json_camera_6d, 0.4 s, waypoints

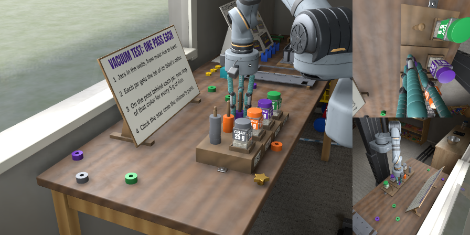R 203 -18 1306, 3 91 42, 94 -17 29, 29. Base. Camera 590, -4 -91 -42
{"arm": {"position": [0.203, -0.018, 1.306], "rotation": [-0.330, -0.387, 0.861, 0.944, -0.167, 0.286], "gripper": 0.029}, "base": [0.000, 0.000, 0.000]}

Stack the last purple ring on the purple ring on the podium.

{"arm": {"position": [0.203, -0.018, 1.306], "rotation": [-0.324, -0.388, 0.863, 0.946, -0.162, 0.282], "gripper": 0.043}, "base": [0.000, -0.001, 0.000]}
